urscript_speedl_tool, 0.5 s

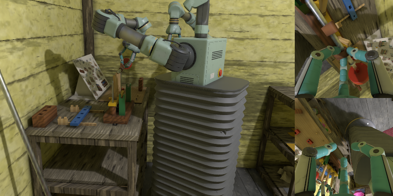R 164 133 1578, 0 100 0, 47 0 -88, 39, tips 0 -27 147, 24 14 146, -24 14 147. L -120 212 1372, -41 91 2, -91 -41 5, 16, tips 0 16 146, 14 -9 147, -14 -9 146. Base. Camera 1253, 1 29 96, 100 -3 0

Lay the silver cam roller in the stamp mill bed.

speedl(in_tool([-0.001, -0.001, 0.000, 0.00, 0.00, 0.00]), a=5) # right
rq_move(184) # right
set_thumb([0.000, 0.000, 0.000]) # right
set_index([0.000, 0.000, 0.000]) # right
set_middle([0.000, 0.000, 0.000]) # right
speedl(in_tool([-0.008, -0.090, 0.154, -0.14, -0.01, 0.02]), a=5) # left
rq_move(252) # left
set_thumb([0.000, 0.000, 0.000]) # left
set_index([0.000, 0.000, 0.000]) # left
set_middle([0.000, 0.000, 0.000]) # left
set_base([0.000, 0.000, 0.000])
